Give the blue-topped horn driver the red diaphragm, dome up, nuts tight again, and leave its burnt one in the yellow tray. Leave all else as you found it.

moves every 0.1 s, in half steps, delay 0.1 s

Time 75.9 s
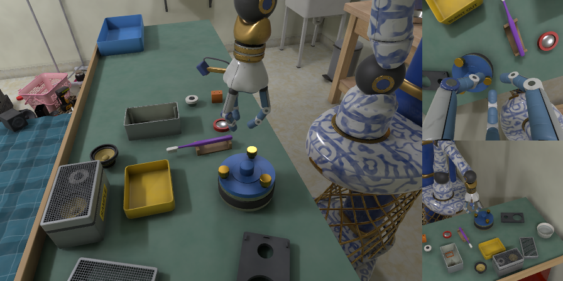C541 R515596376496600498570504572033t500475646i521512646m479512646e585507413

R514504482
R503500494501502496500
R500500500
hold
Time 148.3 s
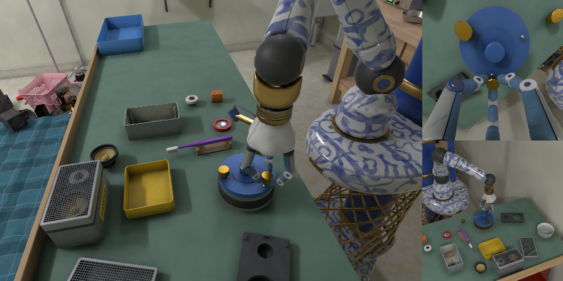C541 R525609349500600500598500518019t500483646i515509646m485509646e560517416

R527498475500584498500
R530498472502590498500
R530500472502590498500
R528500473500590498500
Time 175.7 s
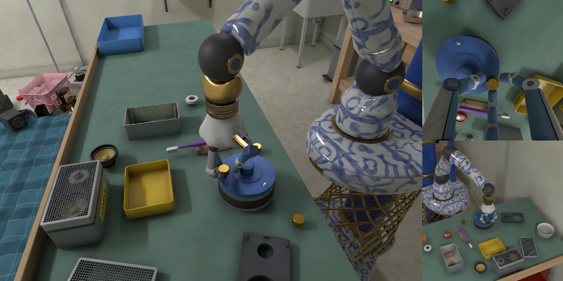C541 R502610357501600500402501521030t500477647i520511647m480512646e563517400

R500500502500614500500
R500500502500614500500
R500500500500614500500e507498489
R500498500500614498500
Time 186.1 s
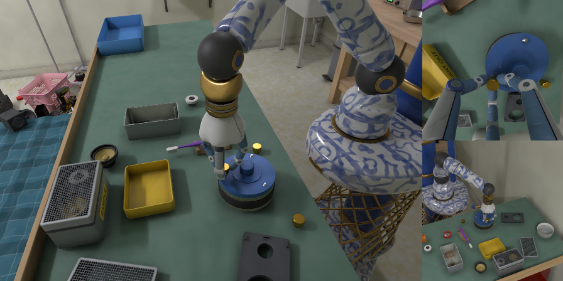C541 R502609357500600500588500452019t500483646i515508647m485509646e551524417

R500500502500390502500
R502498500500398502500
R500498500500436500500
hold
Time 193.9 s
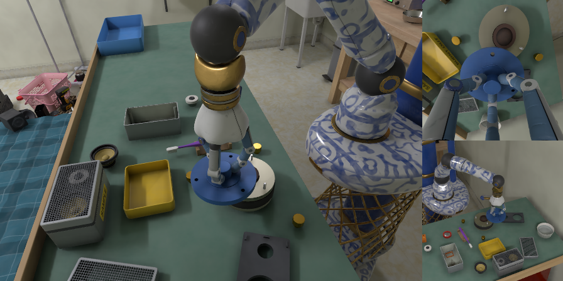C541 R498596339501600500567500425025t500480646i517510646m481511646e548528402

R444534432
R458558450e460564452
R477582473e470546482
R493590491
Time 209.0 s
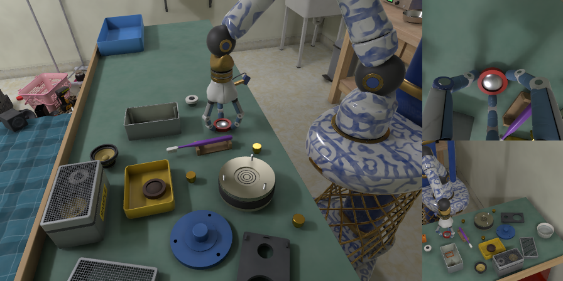C541 R504629423500600500511500401053t500466647i530517647m471517647e567518439

Rt500503498i495497498m505497498
Rt500507498i491495497m509494497
R500496500t500508498i491495497m509494497
R500474500500494500500t500507498m509495497
R500446500500488500500
R502422496500484500500
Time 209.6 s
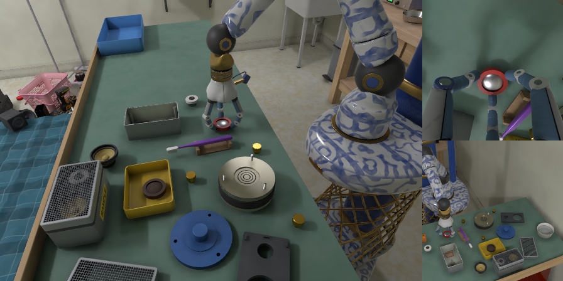C541 R504625423500600500513500401051t500467647i529517646m471516647e570516438

R504410486500480500500
R507426459500476500500e531482480
R511448427500474500500
R514474409498476498500
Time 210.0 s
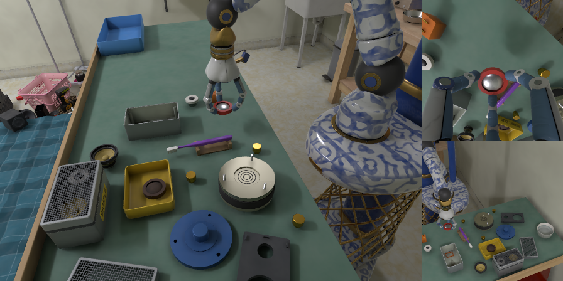C541 R505609417499600500529500404051t500466646i529517646m472517647e577512433

R517492401498478498500
R519500400500480500500
R519500400500480500500
R517500399498480500500
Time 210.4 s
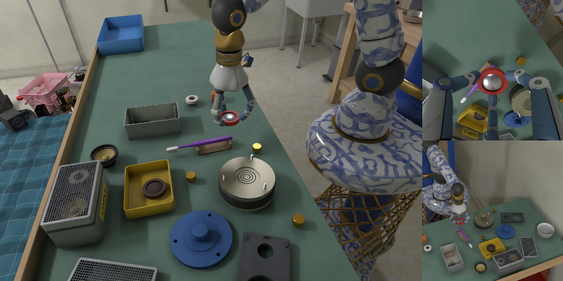C541 R509607396500600501544501410051t500466646i529517646m472517647e575511427

R517500399498480500500
R519500402498480500500
R519500402498480500500
R515502411498482500500
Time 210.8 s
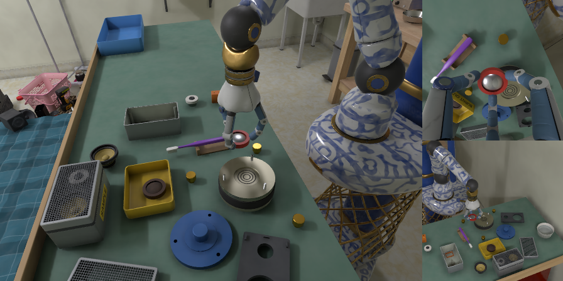C541 R513607374500600500557500418051t500466646i529517646m472517647e569513422

R514504423500484500500e462518481
R509514449500486500500e467516488
R505524474498490500500
R501518492
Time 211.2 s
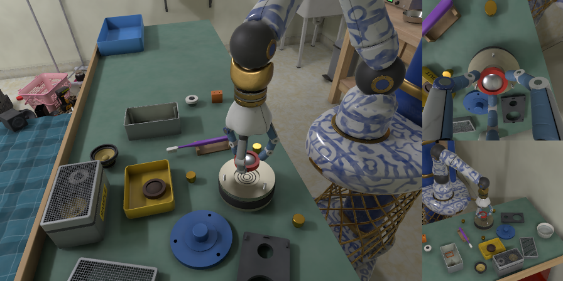C541 R515609360500600501566500425051t500466646i529517646m472517647e562517419

hold
hold
hold
hold
hold
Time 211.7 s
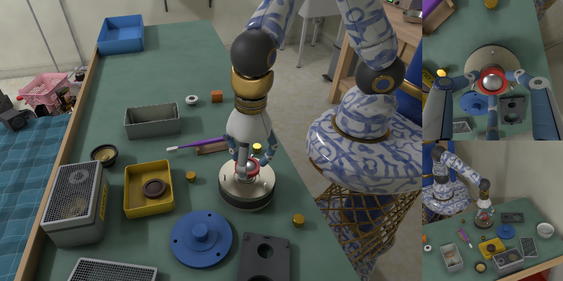C541 R515611360500600500567500425051t500466646i529517646m472517647e562517419

hold
R500510498
R500522498
R500522500
R500516500
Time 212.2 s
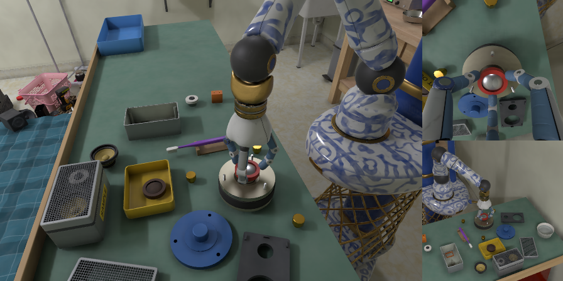C541 R515614360500600500567500426051t500466646i529517646m472517647e560518418

R500510500
R500508500
R500508500
R500508500
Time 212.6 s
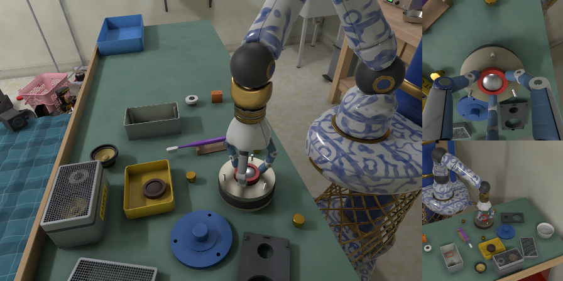C541 R515616360500600500567500425051t500466646i529517646m472517647e559518418

hold
hold
R500500500
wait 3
R500500500500498500500t500504499i495497498m505497498
R500502500t500501500i499499500m501499500
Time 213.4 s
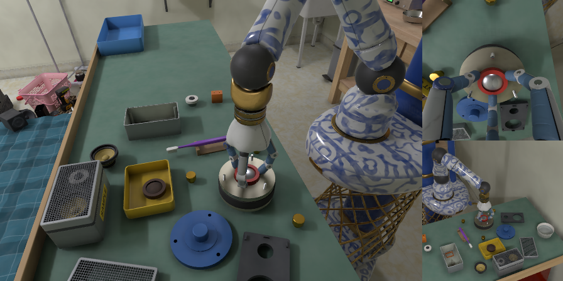C541 R515616360500600500567500426051t500467646i529517646m472517647e559518418

R500500500t500499500i501500500m499500500
R500494500t500498500i501501500m499501500
R497474496t500498500i502501500m498501500
R488454486t500497500i502501500m498501500
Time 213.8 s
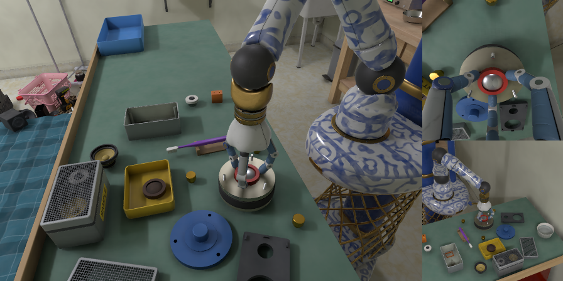C541 R515616360500600500567500426055t500465646i531518646m470517647e560518418

R469460462i502501500m497502500
R447480439t500498500i502501500
R435496425500502498500m498501500
R435500423t500499500
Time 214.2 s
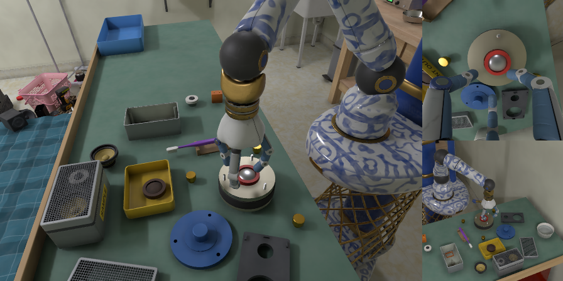C541 R507609350500600500567500426060t500462646i533519646m467519647e551524411

R435502423
R437506425500500502500
R444518434
R456528448
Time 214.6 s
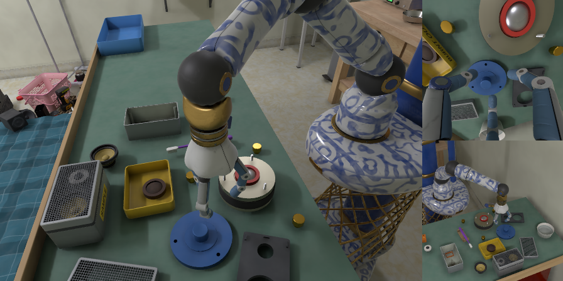C541 R493609333501600500567499426061t500461646i533519646m467519647e540538396

R474534468
R487534488
R496520498
hold
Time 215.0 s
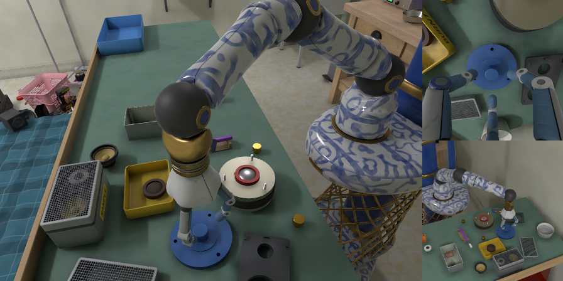C541 R489616328501600500567500426061t500461646i533519646m467519647e538544391

hold
hold
hold
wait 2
R500510502t500505500i496498500m505497500
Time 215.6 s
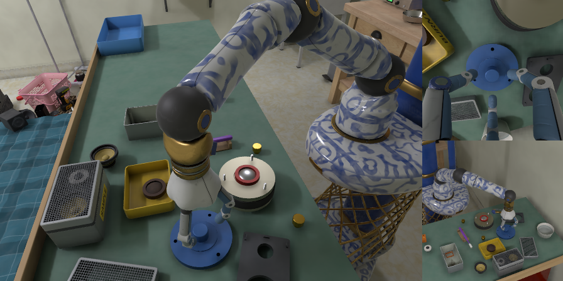C541 R489616328500600500567500426061t500461646i533519646m467519647e538544391

R500518502t500510500
R502522502500502500500t500505500i496498500
R502522502t500505500i496498500m505497500
R500520502i496498500
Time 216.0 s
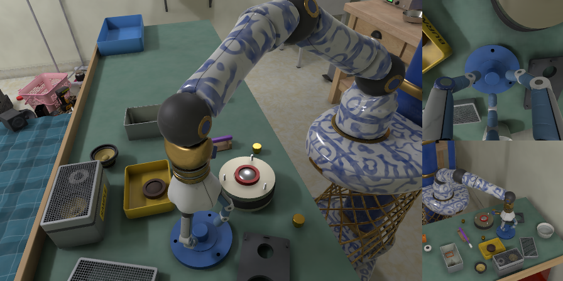C541 R489620328500600500566500425050t500468646i529517646m471517647e537544392

R500520500i496497500
R500518500t500503499i496497499m504497498
R500516500t500501500i499499500m501500500
R500510500
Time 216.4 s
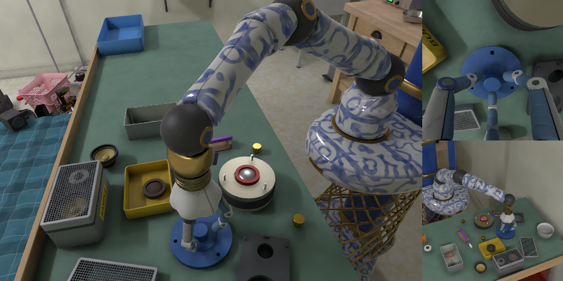C541 R489624328500600500566500425041t500471646i525514646m476514646e536546392

Rm499501501
hold
hold
Rt500504500i496498500m504497500
hold
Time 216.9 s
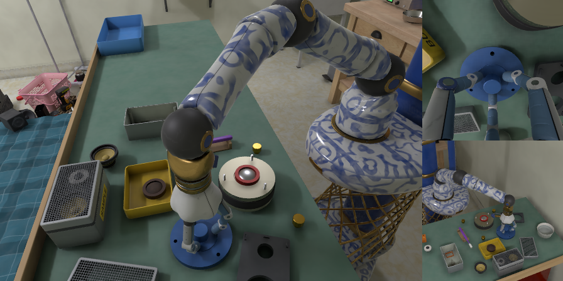C541 R489625328500600500566500425041t500472646i525514646m475514647e536546392

Rt500505500m505497500
Rt500504500i496498500m505497500
Rt500504500i496498500m505497500
Rt500505500i496498500m505497500
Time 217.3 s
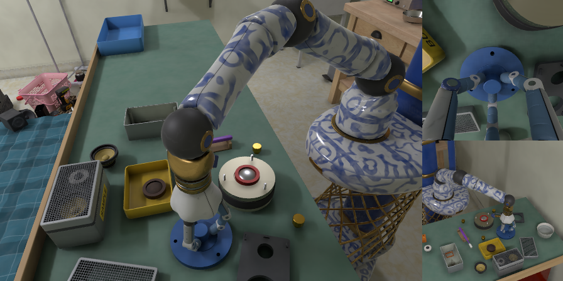C541 R489625328500600500566500425030t500477647i520512646m480511647e536546392

Rt500499500i496498500m500500499
Rt500504498i496497498m507496497
Rt500511495i487492493m516491492
Rt500515494i484490491m520489490
R500486502t500514494e498500504
R500462502m518489490
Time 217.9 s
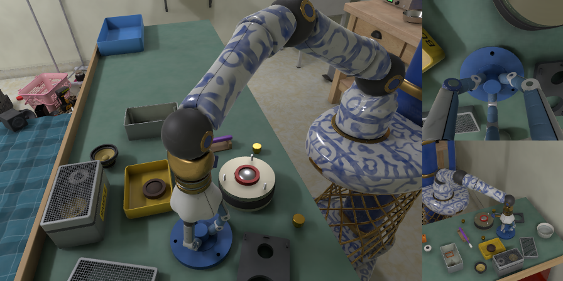C541 R489625328500600500566500425026t500479646i518510646m482511647e536546392

R502434502t500515494i483491491m518488490
R505410505
R518414520t500516492i480490489m521487488
R537434543t500518491i478488487m523485486
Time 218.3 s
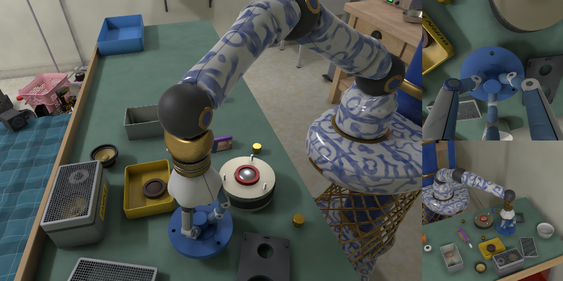C541 R489610329500600500566500425026t500479646i518510646m482511647e540539394

R553460561500498500500t500519490i477488486m524485484
R560480570m524485485
R563492573
R565498575e556446564
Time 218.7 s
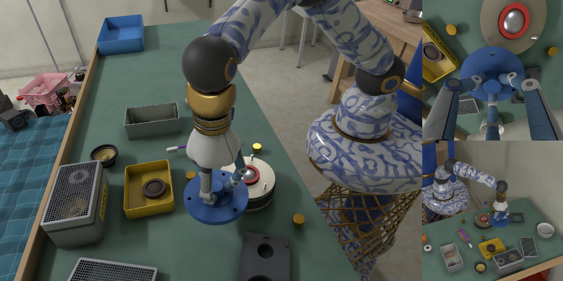C541 R500604342499600500567500426025t500479646i518511646m482511647e550525408

R561498572
R554498565500498498500
R542502550
R526512532
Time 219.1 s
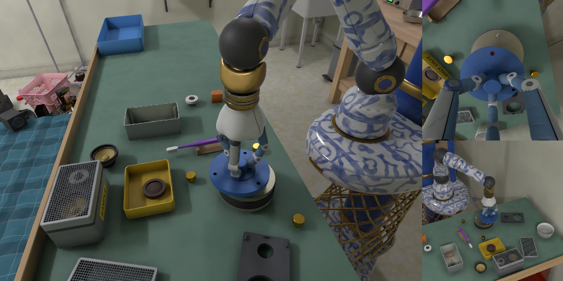C541 R513604357499600500567500426025t500480646i518511646m482511647e562516418

R512514516
hold
hold
hold
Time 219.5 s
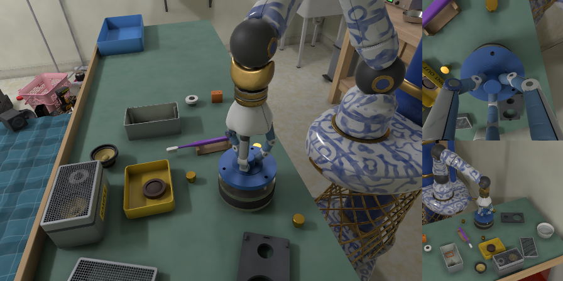C541 R515606360500600500567500426025t500480646i518511646m482511647e564516418

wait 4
R500500500t500518491i478487486m524484484
R500504500
R500508500
R500508500
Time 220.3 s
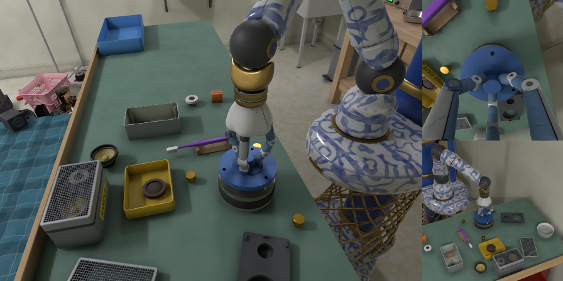C541 R515607360500600500567500426025t500479646i518510646m482511647e563516418

R500508500
R502508500
R502508500
R500508500
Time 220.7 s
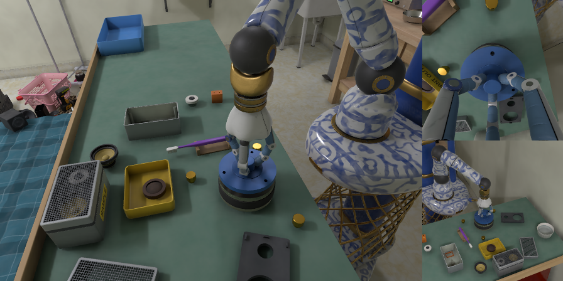C541 R515610360500600500567500426025t500479646i518510646m482510647e562516418

R500508502
R500508502
R500508500
R500508500
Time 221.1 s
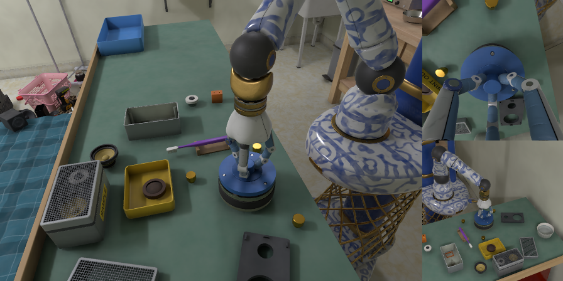C541 R515612360500600500567500426025t500479646i518510646m482510647e561517418

R500506500
Ri478487487m523484485
hold
R500498500
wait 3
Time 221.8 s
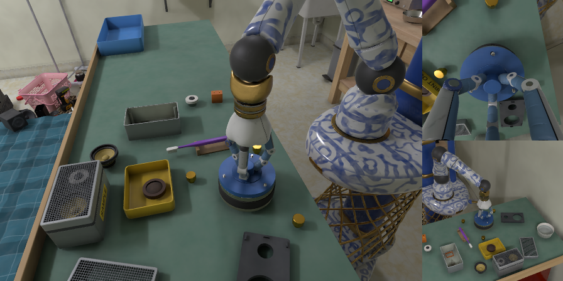C541 R515613360500600500567500426026t500479646i518511646m482510647e561517418

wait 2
R500500500t500510496i487493494m514490493
Rt500501500i499499500m501499500
R500498500t500499500i501500500m499500500
R500492500t500499500i501501500m499501500
R500468500500496500500t500498499i501501499m499501499
R498442502500488500500i501501499m499501499
R477428507500480500500
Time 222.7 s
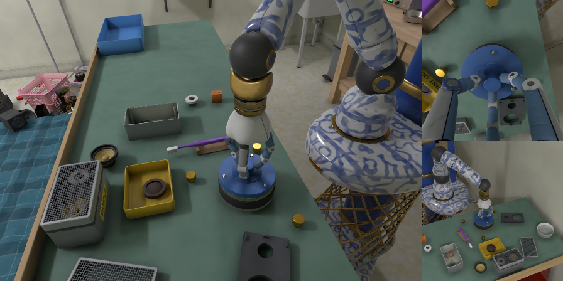C541 R515608360500600500569500428030t500476646i520512646m480512647e563516418

R452430514500476500500t500499500i502501500m498501500
R424454523500476500500i501501501
R406482526500476500500t500499501i501500501
R398502527500476500500i501500501
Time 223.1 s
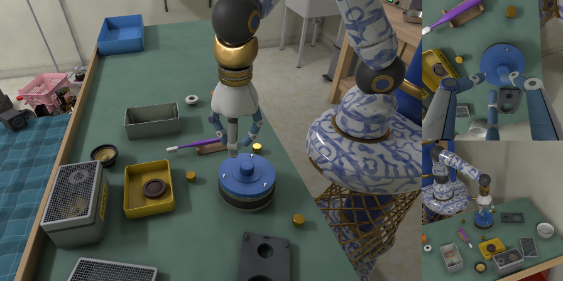C541 R503596363500600500580500441034t500475646i521513646m479513647e556520420

R402514528500478502500
R421542522500476502500
R444572515502474502500
R469586508502478502500
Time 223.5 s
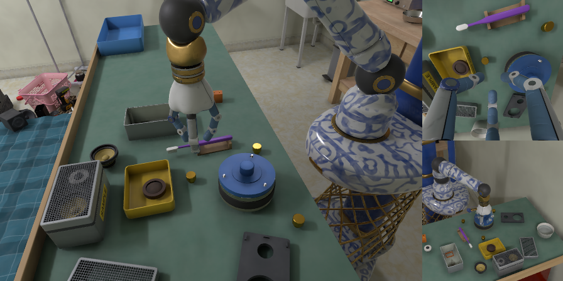C541 R485602368501600499590499456035t500475647i522513647m478513647e544531420

R492582503500482502500
R500566500500486502500e482522512
R500548500500490502500
R500524498
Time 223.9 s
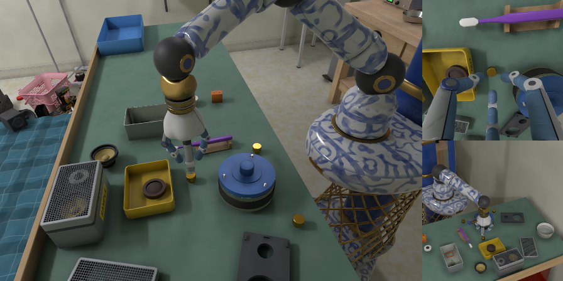C541 R482617368501600500595500468035t500475647i522513647m478513647e539537422

hold
R500500500
hold
hold
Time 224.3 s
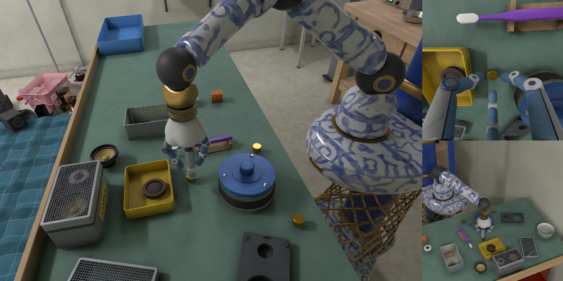C541 R482619368500600500595500469035t500475647i522513647m478513647e539537422

hold
hold
R500516500
R500532500
R500538502
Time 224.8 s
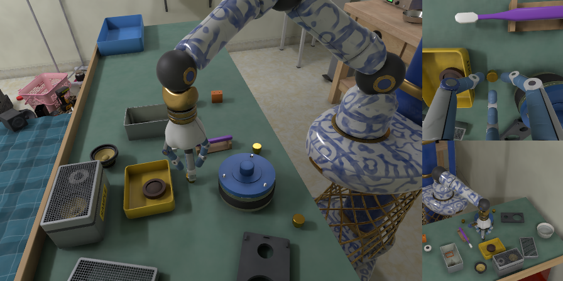C541 R482623368500600500595500469035t500475647i522513647m478513647e538538422

R500532502
R500518500
R500506498
hold
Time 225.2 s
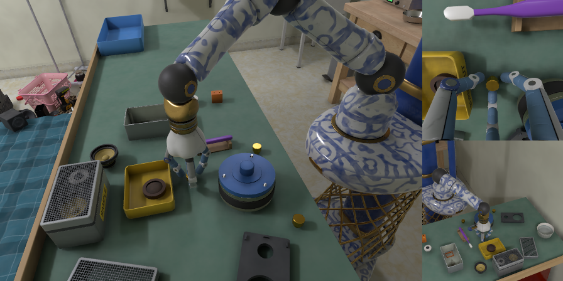C541 R482627368500600500595500469035t500475647i522513647m478513647e537540422

hold
Rt500503500i497499500m502499500
Rt500505500i495497500m504497500
Rt500505500
Rt500505500i495497500m504497500
Rt500505500i495497500m504498500
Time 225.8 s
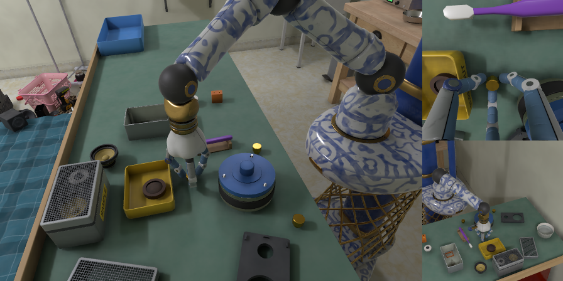C541 R482627368500600500595500469026t500479647i518510647m482510647e537539422

Rt500505500i495497500m504498500
Rt500501499i499499499m501500499
Rt500506497i493496496m507496496
Rt500511495i487492492m513493493
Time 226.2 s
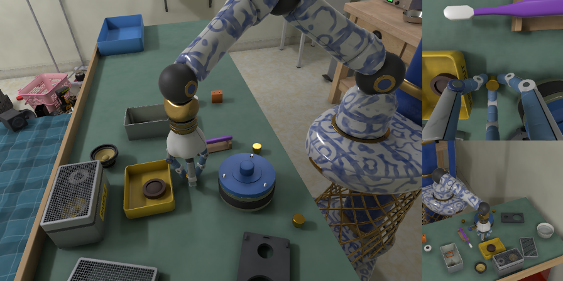C541 R482627368500600500595500469022t500481647i516509647m483510647e537539422

Rt500514493i483490490m517490491
R500496500
R500474500500492500500m515491492
R502448500500482500500t500512494
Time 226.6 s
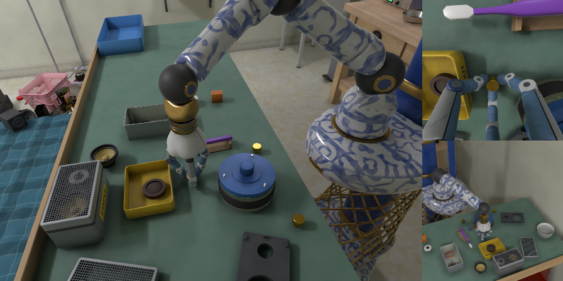C541 R482627368500600500595500469019t500483646i515509646m485509646e537539422

R506424497500472500500t500508496i488493494m510494495
R515416492500464500500t500509496m511493494
R541432477500460500500t500510495i486492492m513492493
R565458462500460500500t500512494i484491491m515491492
